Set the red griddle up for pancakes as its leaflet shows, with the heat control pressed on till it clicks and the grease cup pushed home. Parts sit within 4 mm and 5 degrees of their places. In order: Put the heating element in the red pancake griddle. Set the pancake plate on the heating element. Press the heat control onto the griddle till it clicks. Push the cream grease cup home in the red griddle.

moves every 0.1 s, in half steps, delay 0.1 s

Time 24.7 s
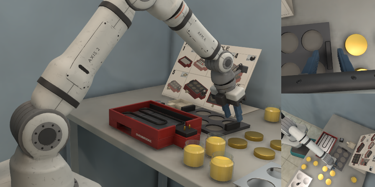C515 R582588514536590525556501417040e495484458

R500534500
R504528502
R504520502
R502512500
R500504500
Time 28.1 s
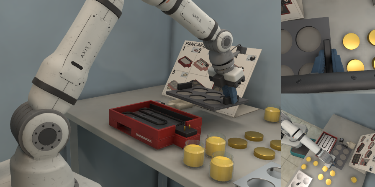C515 R577570512534590526558502418014e486476452

R410500462504496504500
R404508460504498504500
R400510459506498505500
R400510459506498505500
R404512460505496507500
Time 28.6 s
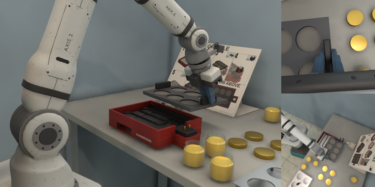C515 R555569502533590529560504420014e469468442

R410512462
R423512468504498504500
R438514475504498504500
R457516485
R475514491
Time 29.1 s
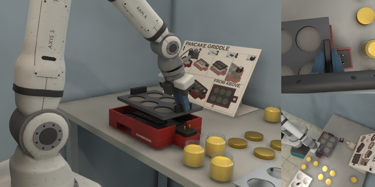C515 R534573493530590530562505422014e455464434

R486508497
R494500499504500504500
hold
hold
hold
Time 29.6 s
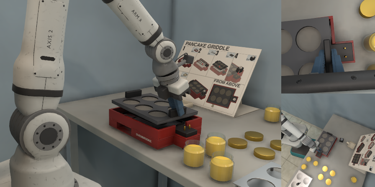C515 R531576492530591530562506422014e454464433

hold
hold
R496496504
hold
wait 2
R498496500506500503500
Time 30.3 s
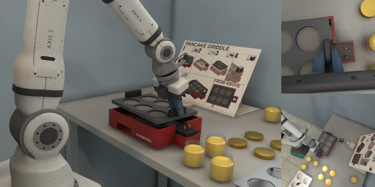C515 R530576492530591530562506422014e454464433

R500498500506500505500
R500502498506498505500
R502506500
R500508500
R500506502
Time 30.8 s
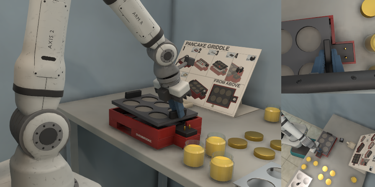C515 R531578492528590532563507423014e455464434

R500504502
R500504502
R500504500
R498502500504500500500
R498500500504500498500
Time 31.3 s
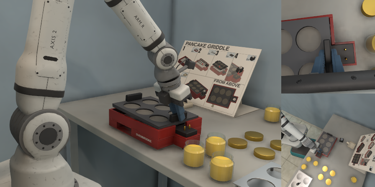C515 R532580492529590532563507423014e457464435

R498500500502500498500
R498500500502500498500
R498500502500498498500
R496498502500498500500
R496500502500498500500
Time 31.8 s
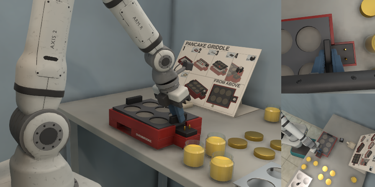C515 R531581492532590530563504422014e457464435

R496500502500498498500
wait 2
R498500502
hold
R500496500504500502500
hold
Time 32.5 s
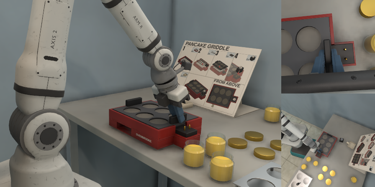C515 R531581492533590529563501422014e457464436

hold
hold
R500500500500500500518
hold
R500500500500500500500
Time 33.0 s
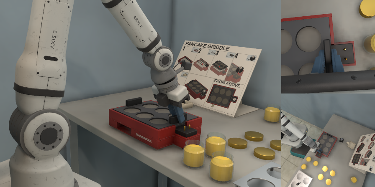C515 R531581492534590528563501422018e457464436

hold
hold
hold
hold
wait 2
R502500498
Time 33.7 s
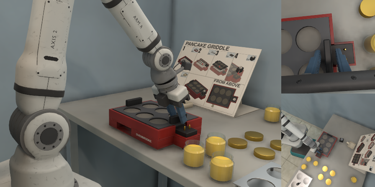C515 R531581492534590528563501422032e457464436

hold
R500500498
hold
hold
R500480500
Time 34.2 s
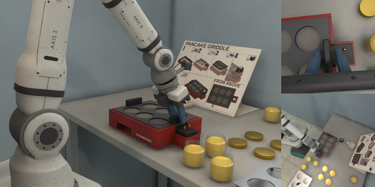C515 R532581491534590528563501422032e457464436

R498460504
R494444515500498500500
R493446531498496500530
R489460561498492500500
R484480589500492500500
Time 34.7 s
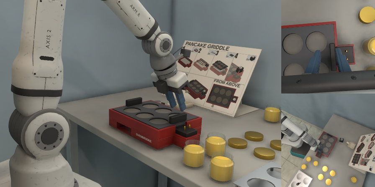C515 R530571496533590528564501423033e452463432

R481500607500492500500
R480510613500492500500
R478514612500492500500
R478516612502492500500
R478516612502492500500
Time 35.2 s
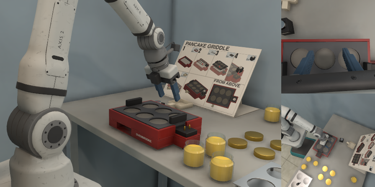C515 R525572523531590530569500428062e458466444

R480516613502492500500
R480516613500492500500
R478516610500492500500
R479518602502492500500
R482520589502492500500
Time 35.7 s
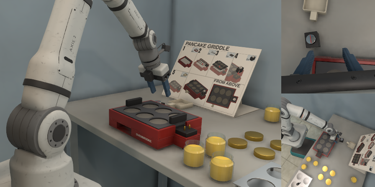C515 R520576551529590532574500433062e464472462

R489520563
R494520540
R496512518502498498500
hold
hold
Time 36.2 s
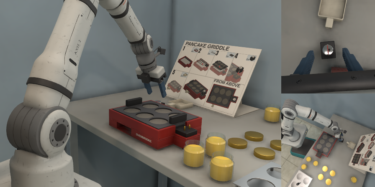C515 R518580563529590533576500435062e466478473

hold
R506520505
R507538509500498500500
R509550511
R505548509
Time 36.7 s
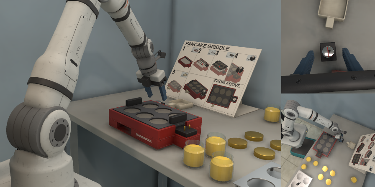C515 R519585564528590534577500436062e467479475

R503538506
R504528504
R502514502
hold
hold
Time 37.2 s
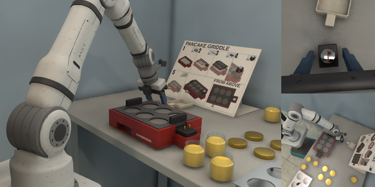C515 R520593566528590534577500436062e470483479

hold
R500500500500500500463
hold
hold
hold
hold
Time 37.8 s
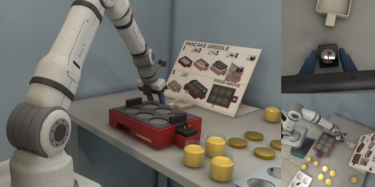C515 R520593566528590534577500436043e470483480

hold
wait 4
R500478500
R500458500
R500450498
R500460498
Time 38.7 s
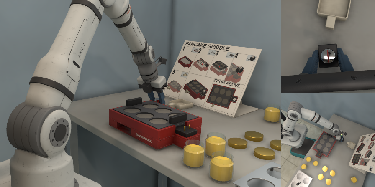C515 R520589566528590534577500436039e469482478

R500478500
R500490500
hold
hold
R505478492
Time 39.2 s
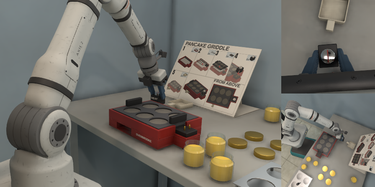C515 R520584566528590534577500436039e468480476

R510456483500502500500
R524438460500504500500
R537434438500506500500
R549436421500506500500
R554440411500508500500
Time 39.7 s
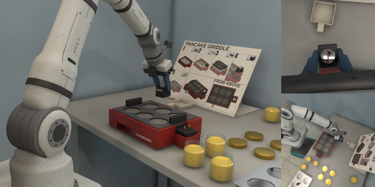C515 R525571556529590533575500434039e467475468

R554450405
R553454401498506500500
R543462396498508500500
R536468391498508500500
R524476386500506500500
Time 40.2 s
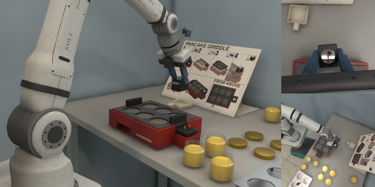C515 R538560532531590531571500430039e465469451

R515484383500506500500
R501494381498506500500
R492504383498506500500
R488518384498508500500
R486534390498508500500
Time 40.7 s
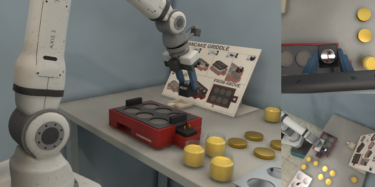C515 R540557502533590530568500426039e455464435

R487554410498508500500
R491566435
R496562463500504502500
R498548484500504502500
R499526494
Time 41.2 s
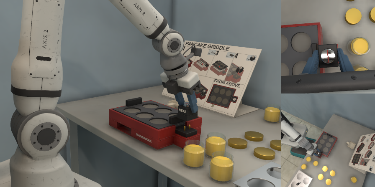C515 R537572484534590528563500422039e453463431

hold
hold
hold
R500500502
R502504502
R502508502
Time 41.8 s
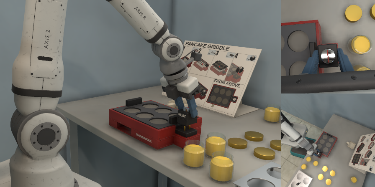C515 R537574484534590527563500422039e454463431

R502510500
R500510500
R500510500
R500512500
R500512500
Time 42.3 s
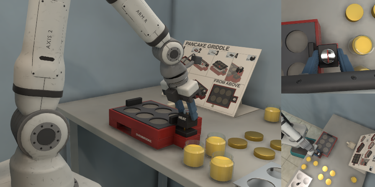C515 R538576484534590527563500422039e455464432

R500510500
R500510500
R500510500
R500510500
R500510500
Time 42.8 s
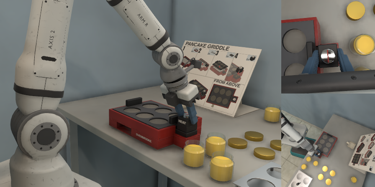C515 R538579484534590527563500422039e457464433

R500512500
R500514500
R500516500
hold
hold
R500508500
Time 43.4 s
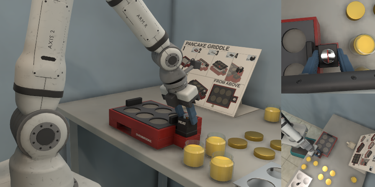C515 R537579484534590528563500422039e458464434

R500502500498500502514
R502500500498500502507
hold
hold
hold
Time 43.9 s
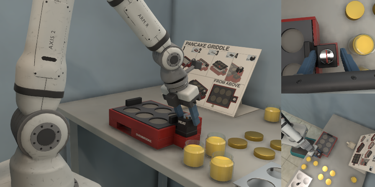C515 R538579484534590527563500422048e458464434

hold
hold
hold
R500500498
hold
hold
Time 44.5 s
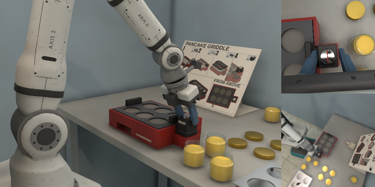C515 R538579484534590527563500422046e458464434

hold
R500478500
R500456502
R499444512
R497450528500502500500
R498466560
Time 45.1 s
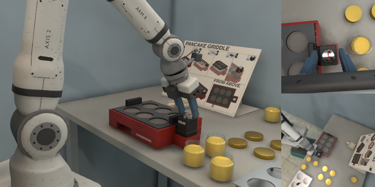C515 R538572485534590527563500422046e453463431

R495484588500502500500
R495502606500502500500
R494512610502504500500
R494518612
R494520612502502500500
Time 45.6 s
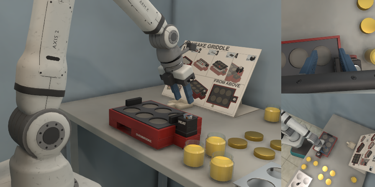C515 R537569506534590526561500421046e458465439

R492522612500502500500
R492520610
R492522610502502500500
R494520612502504498500
R494520612
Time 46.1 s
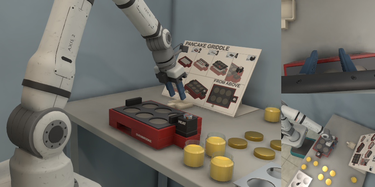C515 R535574534535590525559500419046e467471457

R494520612502502500500
R494522608502502500500
R492522608502504500500
R493524600
R495524588
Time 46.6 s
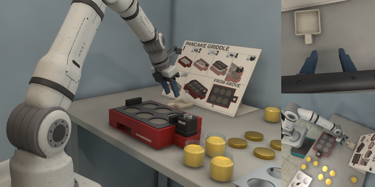C515 R533580563536590524557500418046e472482477

R497524562
R498520540500502500500
R498512518
hold
hold
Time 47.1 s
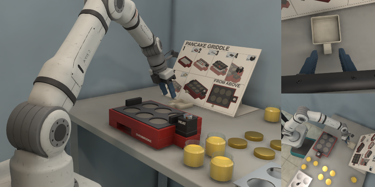C515 R532585577536590523555499417046e474492488

hold
R504520502
R507538507502500498500
R509550507
R509548507
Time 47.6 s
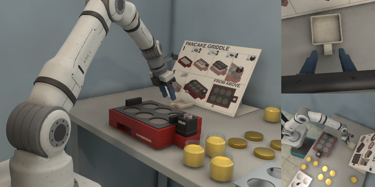C515 R533589578536590524555500417046e475493490

R508538505
R506530505
R502514500
hold
hold
